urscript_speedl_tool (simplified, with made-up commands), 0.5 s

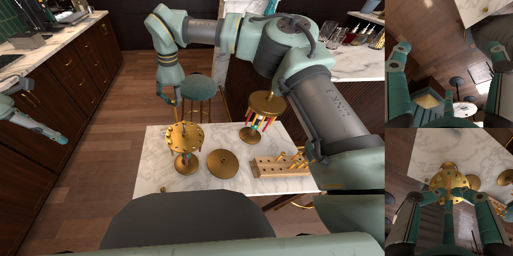R -70 351 429, 1 100 0, 100 -1 4, 14, tips 0 -15 146, 13 7 146, -13 7 145. L -414 299 207, 0 100 0, 100 0 6, 142, tips 0 82 147, 71 -41 147, -71 -41 147. Base. Camera 759, 0 76 64, 100 0 0

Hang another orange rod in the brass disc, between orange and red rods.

right: speedl(in_tool([0.000, 0.001, 0.003, 0.01, 0.00, 0.00]), a=5)
right: rq_move(255)
right: set_thumb([0.000, 0.000, 0.000])
right: set_index([0.000, 0.000, 0.000])
right: set_middle([-0.003, 0.000, 0.003])
left: speedl(in_tool([0.000, 0.001, -0.001, 0.00, 0.00, 0.00]), a=5)
left: rq_move(0)
left: set_thumb([0.000, 0.000, 0.000])
left: set_index([0.000, 0.000, 0.000])
left: set_middle([0.000, 0.000, 0.000])
set_base([0.000, 0.000, 0.000])
